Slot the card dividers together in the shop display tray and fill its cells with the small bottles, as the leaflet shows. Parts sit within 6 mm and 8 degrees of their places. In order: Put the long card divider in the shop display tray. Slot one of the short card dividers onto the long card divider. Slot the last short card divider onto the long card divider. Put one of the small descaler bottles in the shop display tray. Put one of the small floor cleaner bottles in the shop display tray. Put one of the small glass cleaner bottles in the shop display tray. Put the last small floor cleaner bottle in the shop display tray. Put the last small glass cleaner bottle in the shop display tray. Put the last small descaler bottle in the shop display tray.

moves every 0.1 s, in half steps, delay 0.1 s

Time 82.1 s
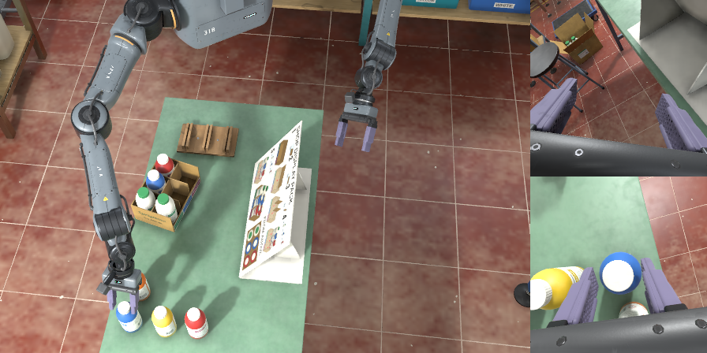C557 R395932421491590457402500520052e380844517 L559908538476555420431548554094e598854665

hold
R500502500501500502460
R500500500501500502460
R502500499500500500460
hold
R500500500500500500463
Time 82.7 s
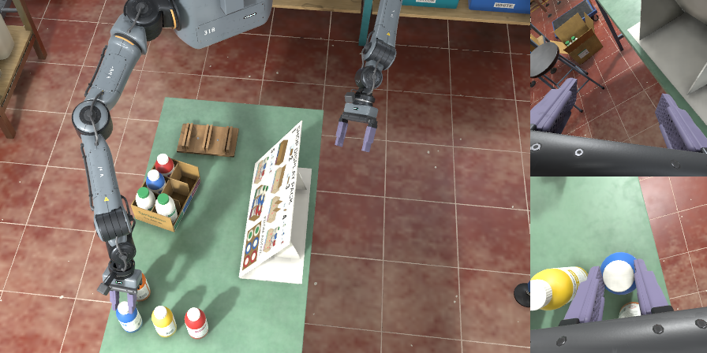C557 R395932421491590457402500520037e380844517 L559908538476555420431548554094e598854665

hold
hold
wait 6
R501476502500492500500
R501448502500484500500
R499428503499474498500
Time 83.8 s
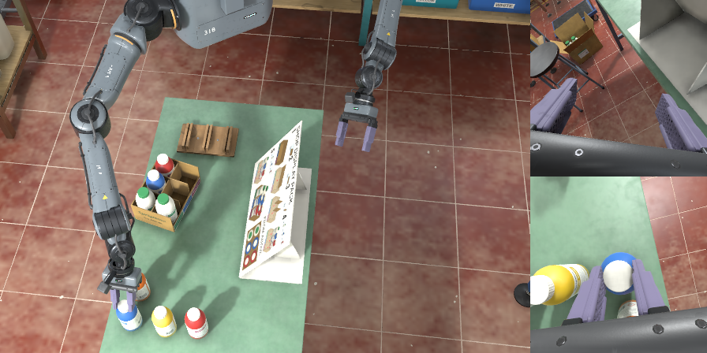C557 R395928421493590457401499516033e379843517 L559908539476555420431548554094e598854665

R504420510500466500500
R504418514500464500500
R507418515500462500500
R506420517500462500500
R507422519500462500500
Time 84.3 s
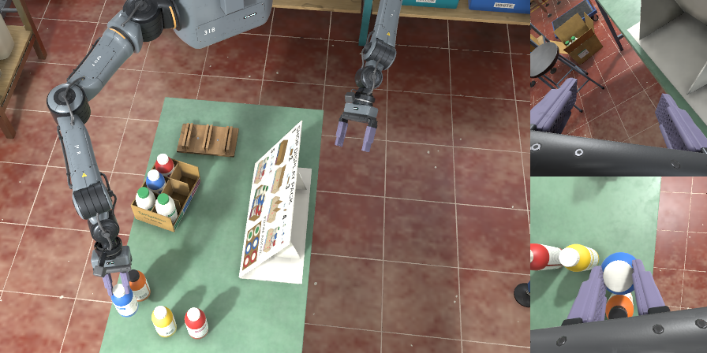C557 R396907424507590457401499483033e367833522 L559908539476555420431548554094e598854665

R508436528500466500500
R512454539499468498500
R517474558499468498500
R519488573500464500500
R522496578500462500500
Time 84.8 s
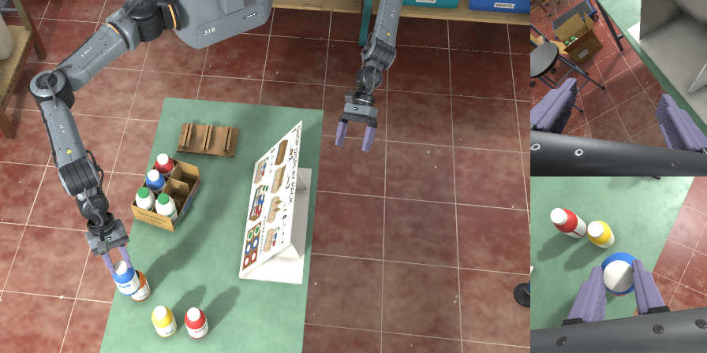C557 R399894436520590461412499453033e356828529 L559908538476555420431548554094e598854665

R522498578502462499500
R522498578502462499500
R522498578500462500500
R520498579500462500500
R520498579502462499500
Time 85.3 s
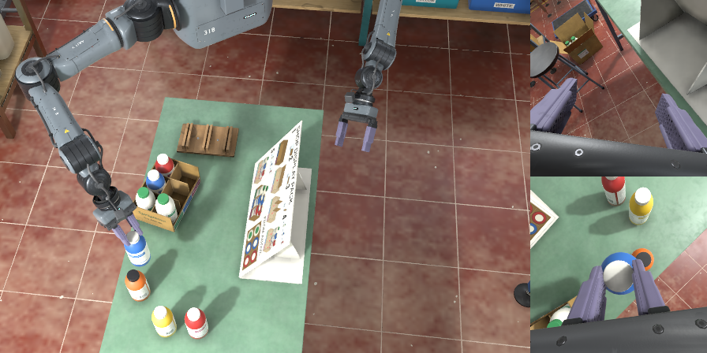C557 R405894458533590471435499424033e345827540 L559908539476555420431548554094e598854665

R520500579502462499500
R521500581500464500500
R521498581500464500500
R520498579502462499500
R522498578502462499500
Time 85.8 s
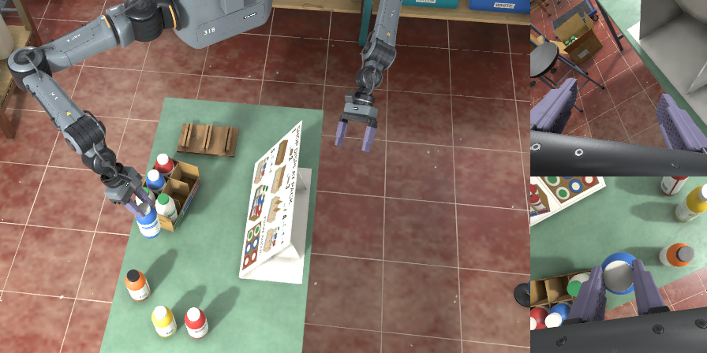C557 R411893480541590484465500406033e338827549 L559908539476555420431548554094e598854665

R522498578500462500500
R520498579500462500500
R520498579502462499500
R519498577502462499500
R519498577500462500500
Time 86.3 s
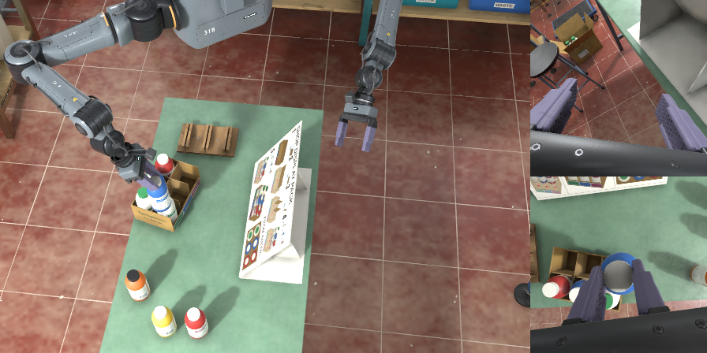C557 R416893500544590499497500400033e335826554 L559908539476555420431548554094e598854665

R519498580500464500500
R519498577500464500500
R516498565502468499500
R513498548502478499500
R506498525500488500500
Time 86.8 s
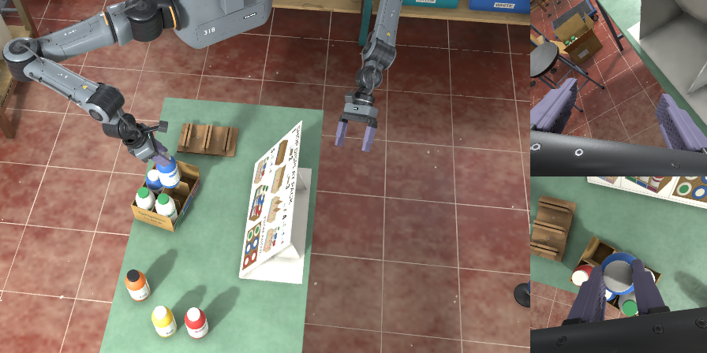C557 R422893522541590514533500405033e333826556 L559908539476555420431548554094e598854665

L500500500
R500498500
hold
R500500500
R499512498
R498526497502498499500
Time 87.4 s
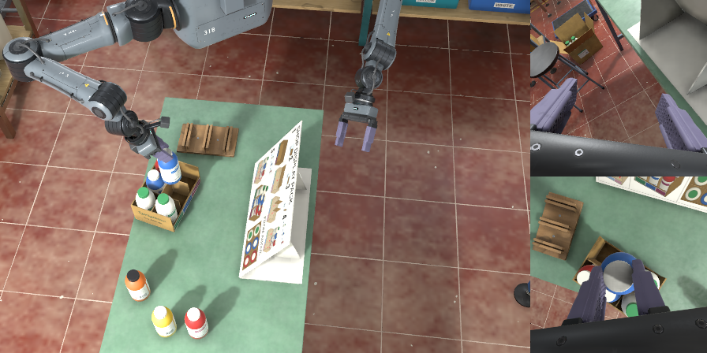C557 R422893525541590515536500407033e333825556 L559908539476555420431548554094e598854665

R499546498
R499564498500500500500
R498570501
R498568501
R500574500
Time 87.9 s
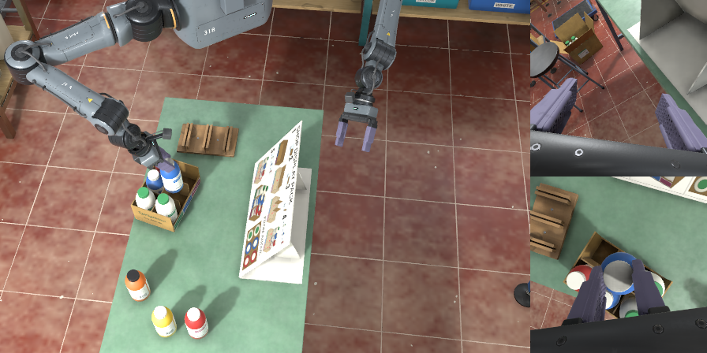C557 R422905524541590516537500407033e335827554 L559908539476555420431548554094e598854665

R500582500
R498574501
R498560501
R499540498
R499522498
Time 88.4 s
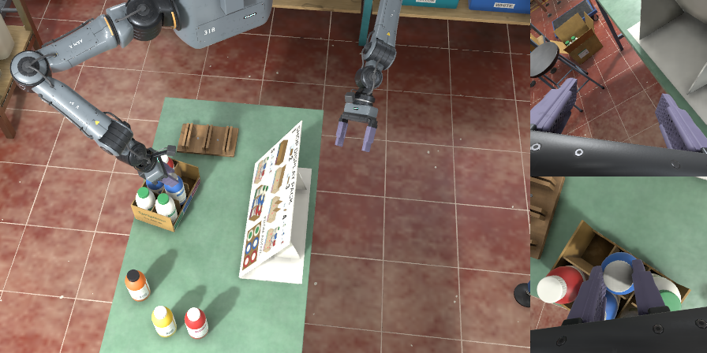C557 R422928524541590516537500407033e338831549 L559908539476555420431548554094e598854665

R499508498
hold
R500500500
hold
R500500500500500500519
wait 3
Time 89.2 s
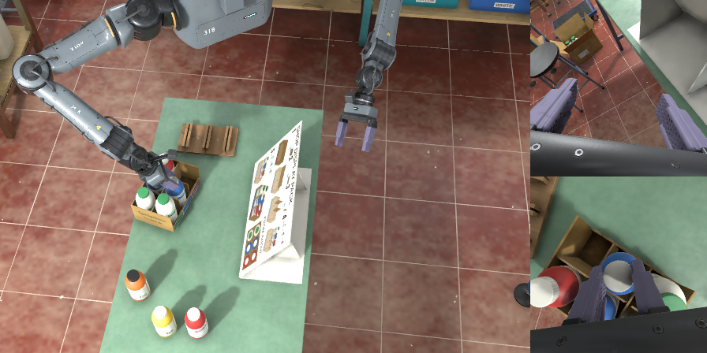C557 R422931524541590516536500407033e338832548 L559908538476555420431548554094e598854665

hold
hold
hold
hold
R499480498
R502458492500504500500
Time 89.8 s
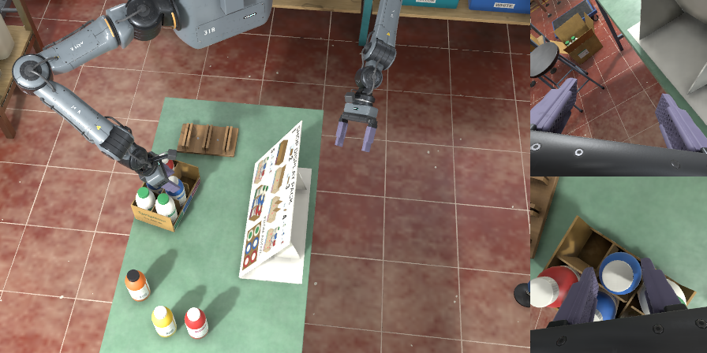C557 R422930524541590516536500407052e338832548 L559908538476555420431548554094e598854665

R507458470500516500500
R512470448501526497500
R515482432501532497500
R515492425501536497500
R516498422501538497500
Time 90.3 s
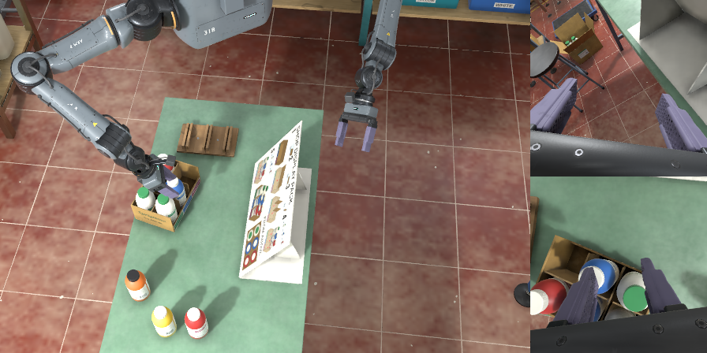C557 R424922514544589509520500402052e338830548 L559908538476555420431548554094e598854665

R517500424501538497500
R517500424498536497500
R516500422498536497500
R516498422499536498500
R516498422499538498500
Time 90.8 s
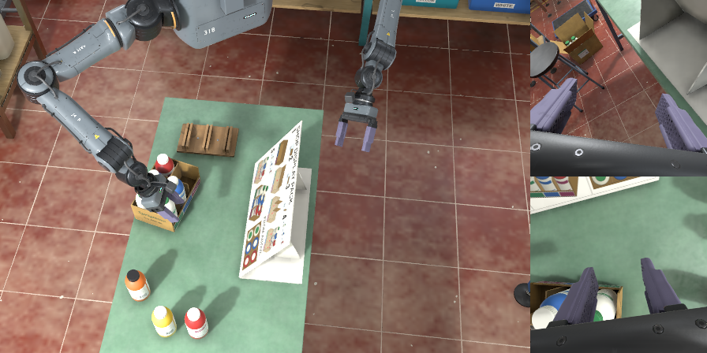C557 R429922490547588491481501402052e343833542 L559908538476555420431548554094e598854665

R517498421498538497500
R516500422498536497500
R514500423497536499500e531508469
R516498422497536499500e534504467
R517498421496538498500e537508468
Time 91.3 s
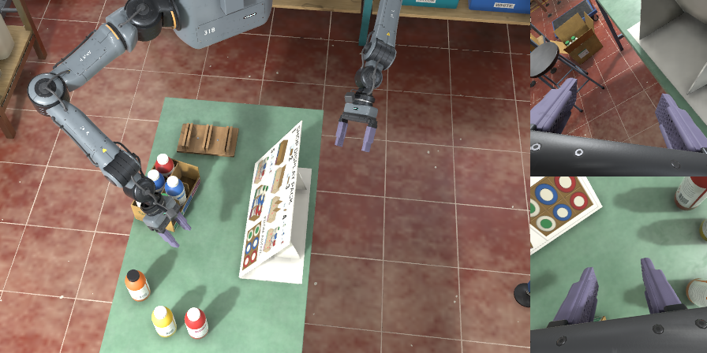C557 R433922471543587476451500413052e350837535 L559909538476555420431548554094e598854665

R514500423496538498500e539512469
R514500423497536499500e542516469
R516498422497536499500
R517498424496538498500
R516498422496538498500
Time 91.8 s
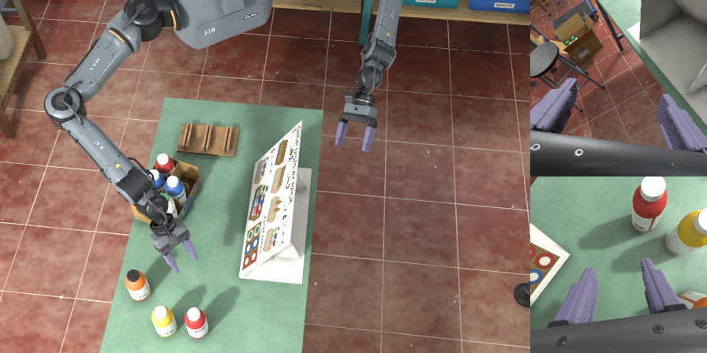C557 R438921447532585459421500438052e362840526 L559908538476555420431548554094e598854665

R514500423497536499500
R514498423497536499500
R514498423497536499500
R515498425496536500500
R512500436496532500500
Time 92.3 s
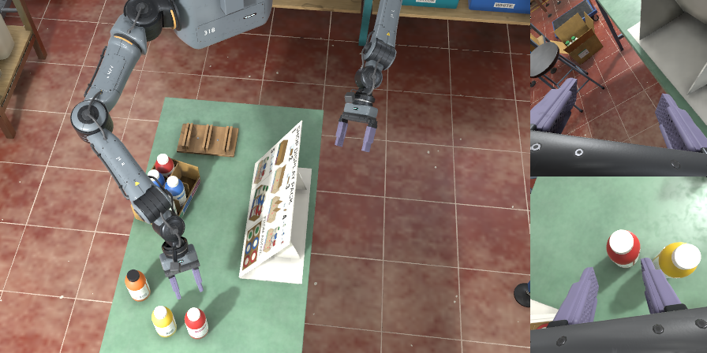C557 R442921426517584448405500469052e380844517 L559908538477555420431548554094e598854665

R510500452497524499500
R503500475498512501500
R500498493
hold
hold
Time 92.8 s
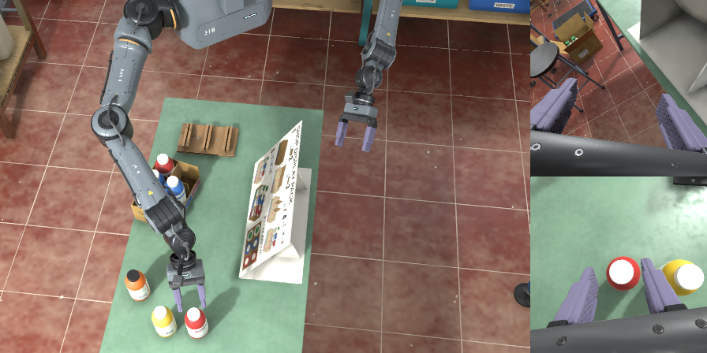C557 R444921417509583445401500483052e394845514 L559908538476555420431548554094e598854665

R500518493
R501536486
R504540491
R502536496
R500530500
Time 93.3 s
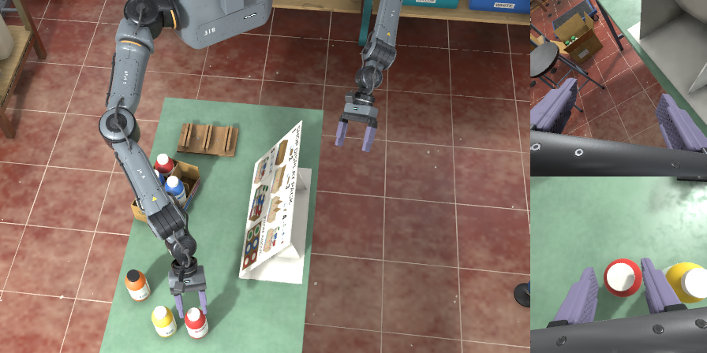C557 R444927415509583445401500483052e398848513 L559908538476555420431548554094e598854665

R498518501
R500508500
hold
hold
hold
R500500500500500500460
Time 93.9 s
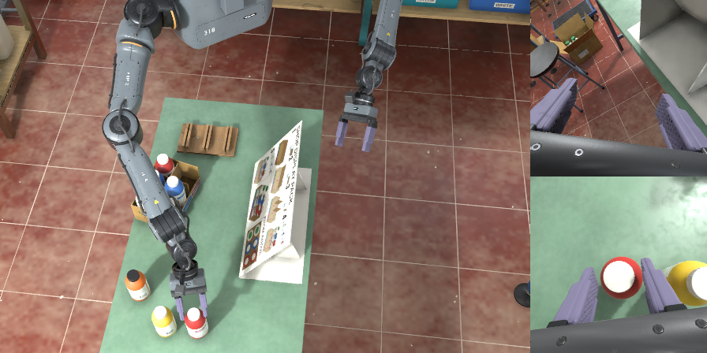C557 R444931415509583445401500483052e400850514 L559908538476555420431548554094e598854665

R500500500500500500460
R500500500500500500460
R500500500500500500460
R500500500500500500466
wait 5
R500498500 L500498500
R500492500e502488499 L500492500e500490500
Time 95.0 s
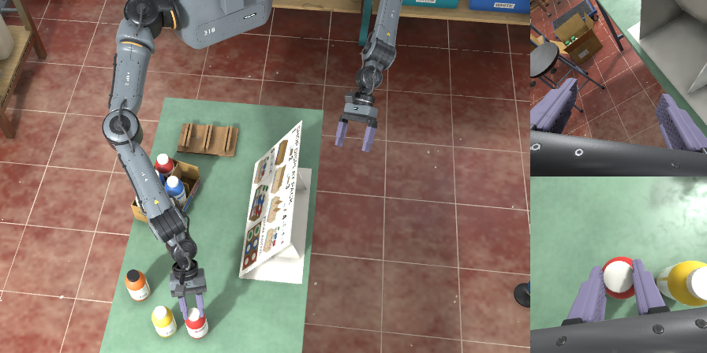C557 R444931415509583445401500483033e400850514 L559908538476555420431548554094e598854665

R500480500e502478499 L500482500e500480500
R501468497e500470500 L502472499e500472500
R500462500e497464499 L501466497e500466500
R500454500e496458500 L500458500e500460500
R499446498e494454499 L500450500e501456502
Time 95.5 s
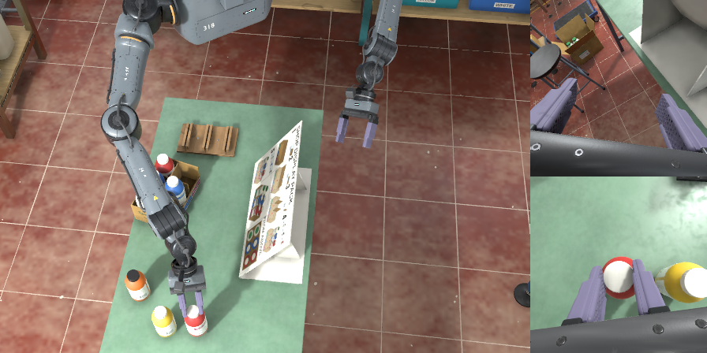C557 R444927415509583445401500483033e399844514 L559904539476555420431548554094e598848665

R502448499e496456500 L500452500e501456502
R502452499e497456499 L499454498e500456500
R500458500e500458500 L500458500e500458500
R499458498e500458500 L500458500e500458500
R499458498e500458500 L502458499e500458500
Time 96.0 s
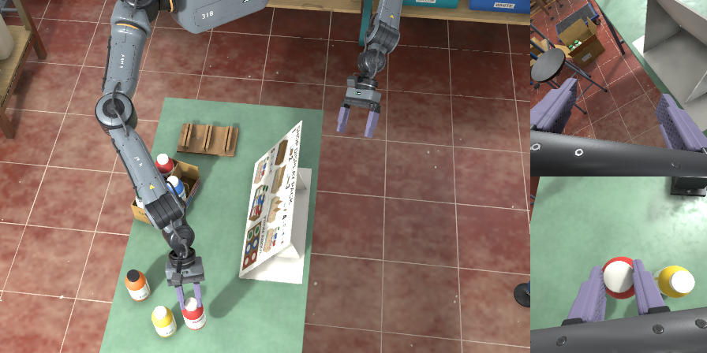C557 R444914415509583445401500483033e399832514 L559891539476555420431548554094e598836665

R500458500e500458500 L502462499e500460500
R500456500e500458500 L500460500e500460500
R500456500e498458501 L497458499e500458500
R499454498e498456501 L499456498e502456499
R499454498e497456499 L502456499e500456500
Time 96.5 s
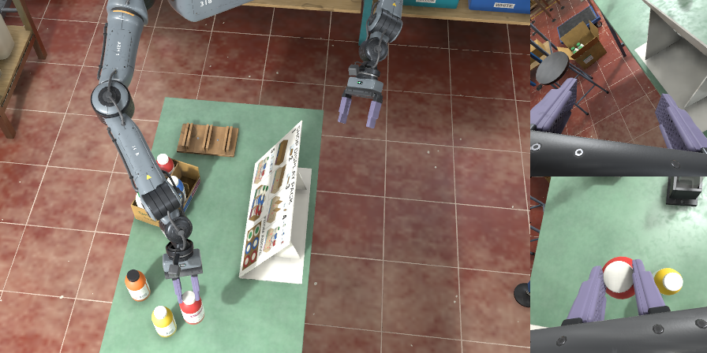C557 R444902415509583445401500483033e399820514 L559879539476555420431548554094e598825665

R500458500e500458500 L502460499e500458500
R500456500e500456500 L500456500e500458500
R500454500e499456498 L500456500e500458500
R500454500e497458499 L500458500e500458500
R500460500e500460500 L500460500e500460500
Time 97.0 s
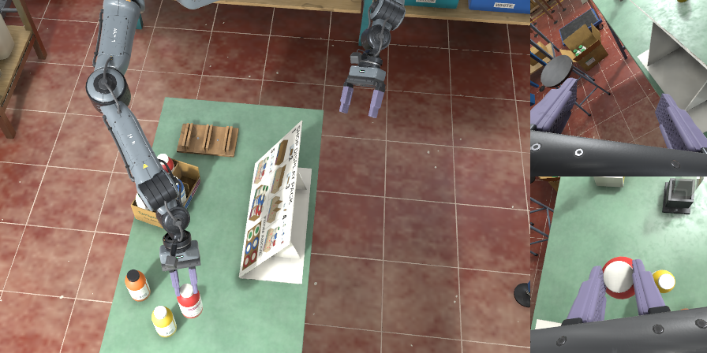C557 R444889415509583445401500483033e399808514 L559866539476555420431548554094e598813665

R500462500e502460499 L500462500e500460500
R501458497e500460500 L499462498e500460500
R499456498e500460500 L499458498e500460500
R500456500e498458501 L500458500e500458500
R500458500e500458500 L500460500e500458500
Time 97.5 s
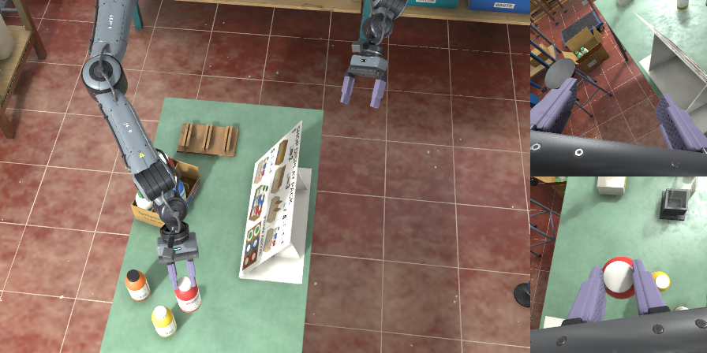C557 R444878415509583445401500483033e399797514 L559855538476555420431548554094e598801665

R500462500e502460499 L500464500e499460498
R500470500e503464501 L499472498e499466498
R500482500e503478501 L500482500e499478498
R500490500e502492499 L500490500
Re499496498
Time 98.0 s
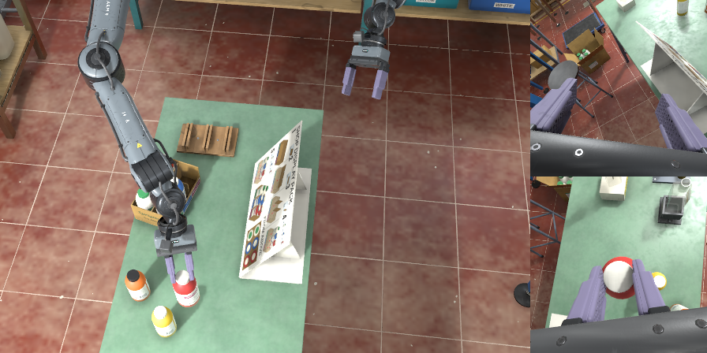C557 R444869415509583445401500483033e400787514 L559846538476555420431548554094e598792665

hold
hold
hold
R497502523
R494508548500496500500
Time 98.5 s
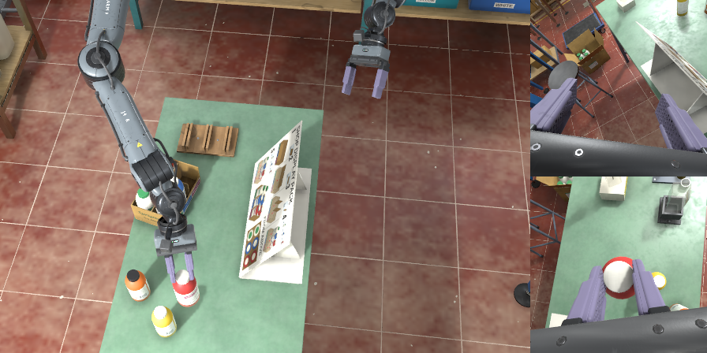C557 R444869415509583445401500483033e400787514 L559846539476555420431548554094e598792665

R488514576500494500500
R488516592499492498500
R488518599499492498500
R487520602502492499500
R487520602502490499500
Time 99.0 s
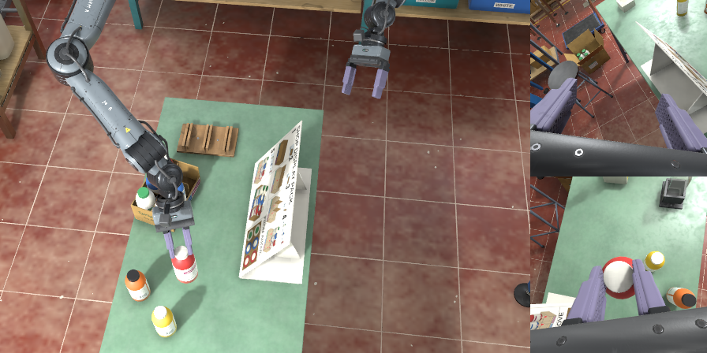C557 R441873436512582445402500478033e378787519 L559846539476555420431548554094e598791665

R487520602500490500500
R487520602500492500500
R487518602500492500500
R487518602500492500500
R487520602502492499500
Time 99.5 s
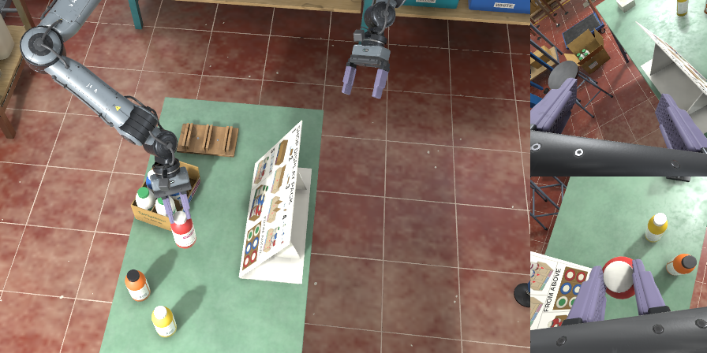C557 R438878462517583446404500471033e362787528 L559846539476555420431548554094e598791665

R487520602502492499500
R487518602500492500500
R487520602500490500500
R487520602500490500500
R487520602500492500500e478496521
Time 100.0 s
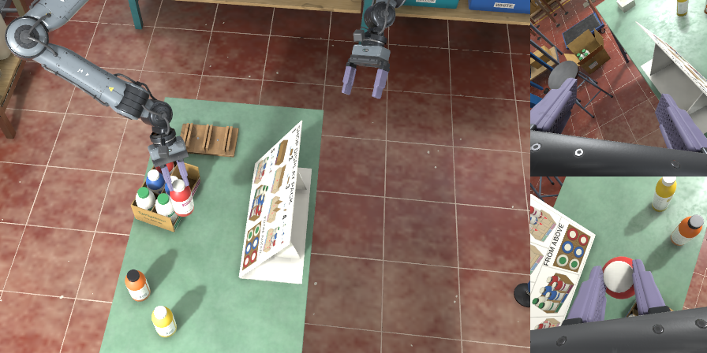C557 R434884493521583448407500462033e351786537 L559846538476555420431548554094e598791665

R487520602500492500500
R487518602500492500500
R488520603502492499500
R489518601502492499500
R488516592500492500500
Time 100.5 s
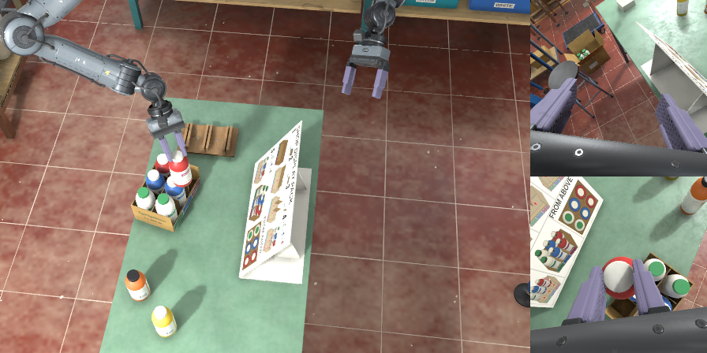C557 R430890521525583450411500455033e346788543 L559846539476555420431548554094e598792665

R490512572500494500500
R494508548500496500500
R497504523
hold
hold
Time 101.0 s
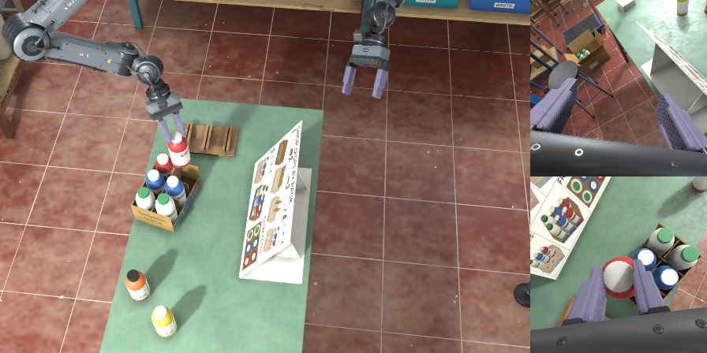C557 R428893539527583452413500451033e347794546 L559846539476555420431548554094e598792665

hold
R497510499
R497526499499498498500
R498548501
R498564501
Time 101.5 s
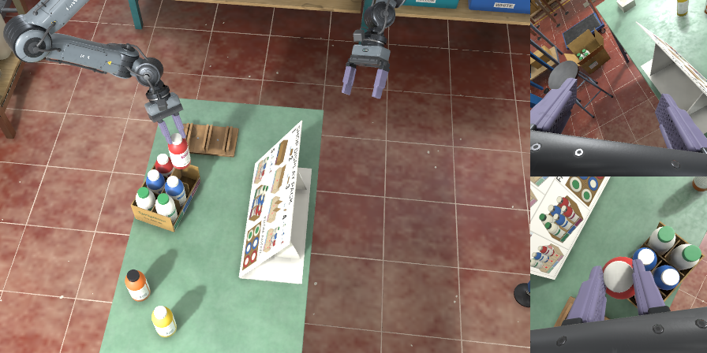C557 R428896538528583451413500450033e347796546 L559846538476555420431548554094e598792665

R500568500e531538493 L500500500
R500568500
R500574500
R499580503
R500574500
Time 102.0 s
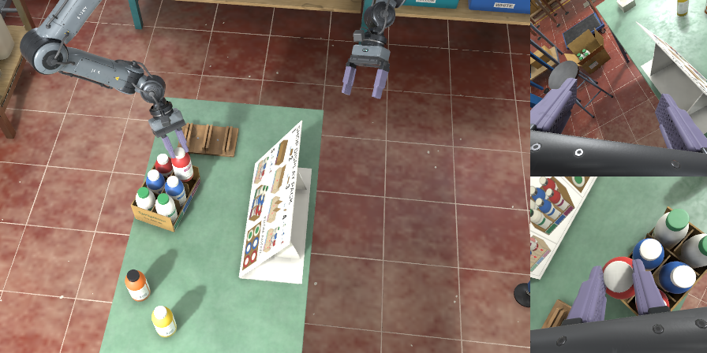C557 R428915538529582451414501450033e355807545 L559846538476555420431548554094e598791665

R500560500
R498540501
R498522501
R497508499
hold
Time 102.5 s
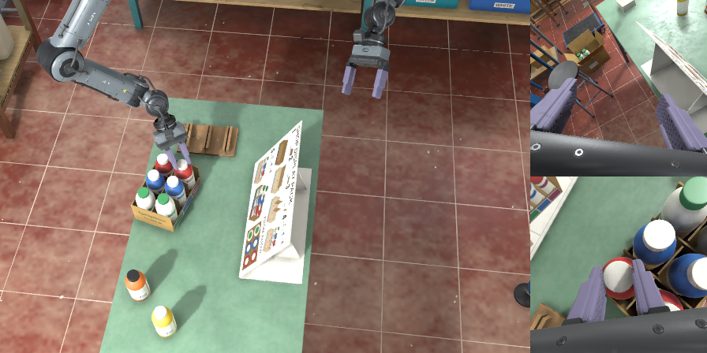C557 R428930538529583451413501450033e362816547 L559846538476555420431548554094e598791665

hold
R502500499501500502519
hold
hold
hold
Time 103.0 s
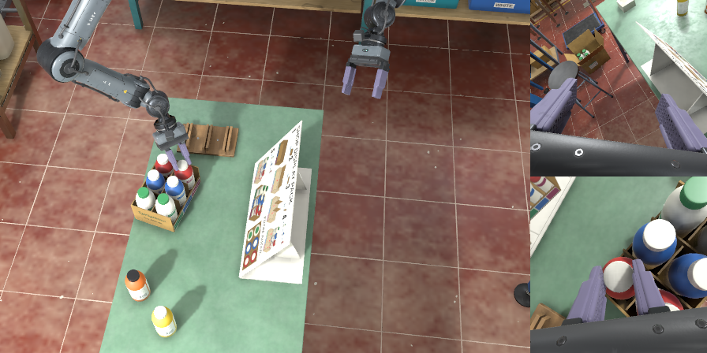C557 R428930538528583452413500450033e362816547 L559846538476555420431548554094e598791665

hold
hold
hold
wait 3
R498476501
R498446504
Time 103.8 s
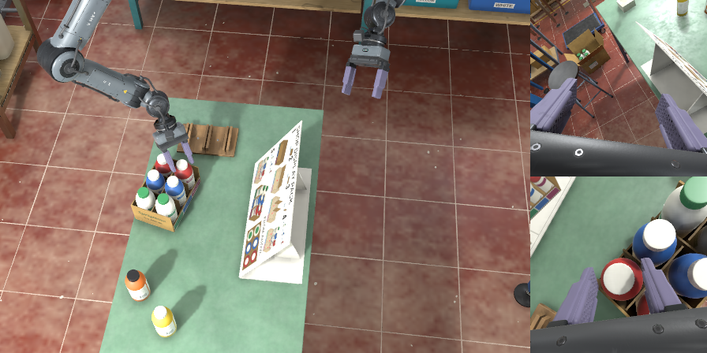C557 R428930538528583452413500450052e362816547 L559846538476555420431548554094e598791665

R490422513
R483408527e460452499
R478406537e461454505
R477410540e462460511
R480430533
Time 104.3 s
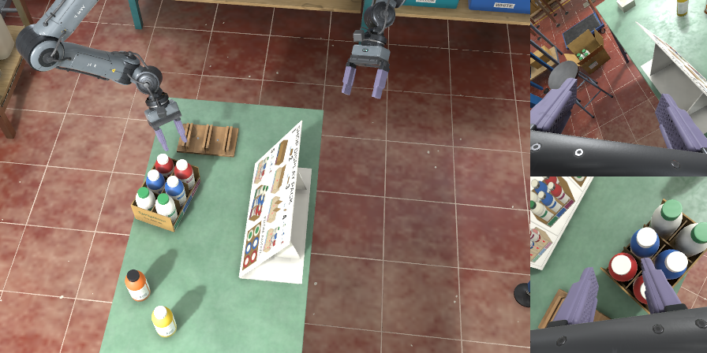C557 R424907545528583452413500450052e352804546 L559846538476555420431548554094e598791665

R486454523
R493476511
hold
hold
hold
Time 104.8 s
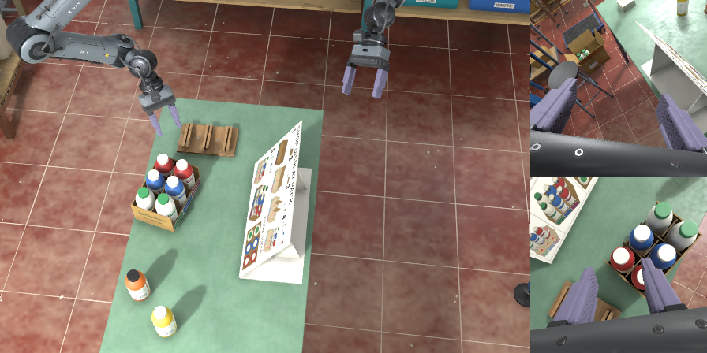C557 R422898549528583452413500450052e347799549 L559846538476555420431548554094e598792665

hold
hold
hold
hold
hold
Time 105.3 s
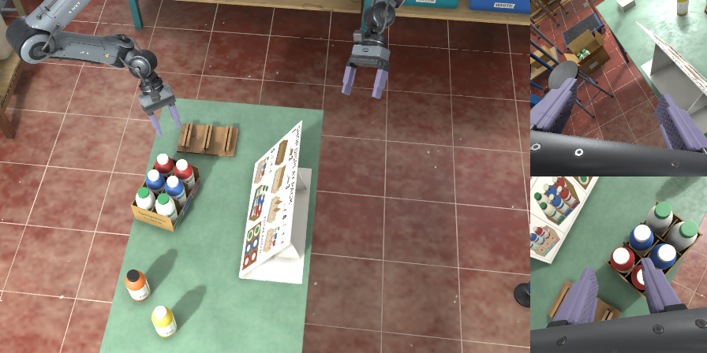C557 R422898549528583452413500450052e347799549 L559846538476555420431548554094e598792665

hold
hold
hold
hold
hold
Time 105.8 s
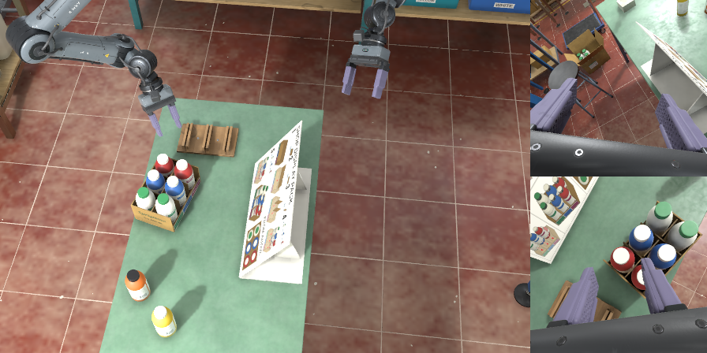C557 R422898549528583452413500450052e347799549 L559846538476555420431548554094e598792665

done
